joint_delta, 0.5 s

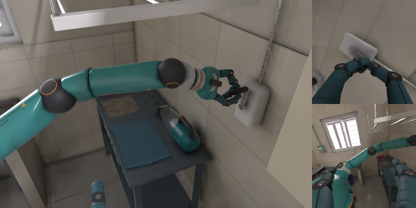R joints 77 48 15 118 -57 75 -80, 300 -93 1380, -8 99 -7, 99 7 -11, 126, tips 0 -75 146, 12 74 147, -12 74 147. L joints 127 43 -97 46 -99 44 67, 818 180 1271, 90 0 -44, 40 42 82, 0, tips 0 12 145, 12 5 141, -12 -14 146. Torso joints 456. Camera 374 -279 1634, 32 76 -56, 92 -39 -2

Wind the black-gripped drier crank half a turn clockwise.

R500500502496502503497500 L492436463506466479219500t500477487i500506497m500520491 T499
